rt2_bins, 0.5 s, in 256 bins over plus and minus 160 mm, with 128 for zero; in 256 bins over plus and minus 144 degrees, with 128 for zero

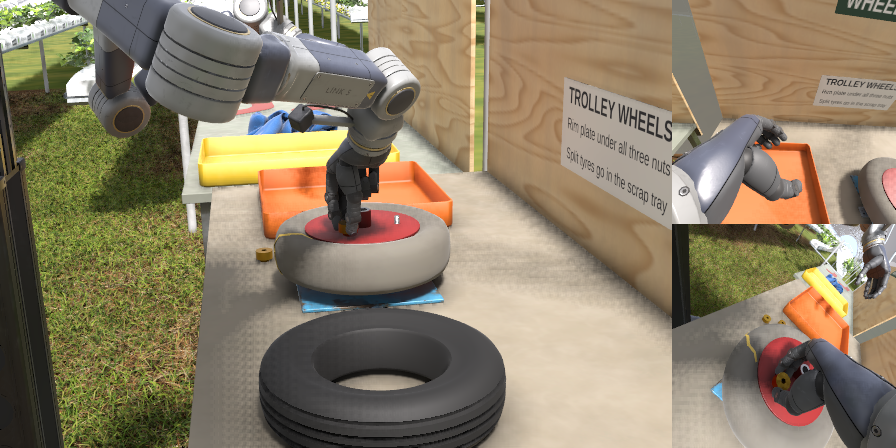R 416 -118 110, 0 -1 -100, -21 98 -1, 19, tips 15 31 124, 25 63 125, 6 66 124, -10 40 58, -21 40 52. L 463 294 240, 23 -64 -73, -96 -28 -6, 63, tips 15 -8 124, 21 -86 125, 4 -86 125, -12 -87 122, -28 -89 109. Base. Camera 285 -1257 457, 9 95 -29, 99 -11 -3

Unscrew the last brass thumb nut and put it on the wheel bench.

0 129 129 128 129 128 185 244 128 128 128 128 128 128 128 128 128 128 129 127 128 128 128 128 128 128 128 128 128 85 128 128 128 128 128 128 128 128 128 128 128 128 128 128 128 128 128 128
